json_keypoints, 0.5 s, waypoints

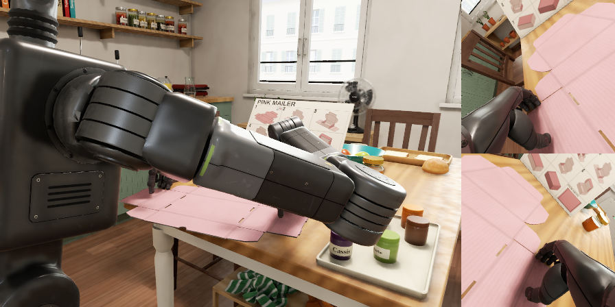R 552 -180 20, -15 -4 -99, 96 22 -16, 60, tips 15 9 124, 22 84 125, 4 84 125, -12 85 122, -27 87 109. L 466 203 20, -15 -4 -99, -96 -23 16, 59, tips 15 -10 125, 22 -84 126, 4 -85 125, -12 -85 122, -27 -87 109. Base. Camera -186 -553 353, 78 58 -22, 60 -80 1
{"right": {"points": [570.4, -175.9, 138.6, 513.7, -189.2, 26.3, 590.7, -171.3, 13.8], "thumb": [14.6, 9.3, 124.3], "index": [21.6, 84.3, 125.2], "middle": [4.0, 84.5, 125.0], "ring": [-12.4, 85.1, 121.7], "little": [-27.5, 87.2, 109.0]}, "left": {"points": [484.5, 207.6, 139.0, 427.9, 194.0, 26.8, 504.3, 211.9, 14.2], "thumb": [14.5, -9.9, 124.8], "index": [21.6, -84.2, 125.6], "middle": [4.0, -84.5, 125.3], "ring": [-12.4, -85.4, 121.6], "little": [-27.5, -87.2, 109.1]}, "base": [0.0, 0.0, 0.000]}

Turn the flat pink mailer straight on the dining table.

{"right": {"points": [503.6, -195.0, 134.8, 443.4, -198.9, 23.8, 520.7, -194.2, 9.7], "thumb": [14.7, 9.2, 124.3], "index": [20.6, 80.3, 126.2], "middle": [4.1, 84.3, 125.3], "ring": [-12.4, 84.4, 121.7]}, "left": {"points": [482.5, 197.1, 135.7, 422.8, 193.3, 24.4, 500.7, 197.8, 10.6], "thumb": [14.7, -9.7, 124.8], "index": [22.4, -83.2, 126.1], "ring": [-12.5, -85.2, 121.6], "little": [-27.5, -87.2, 109.0]}}
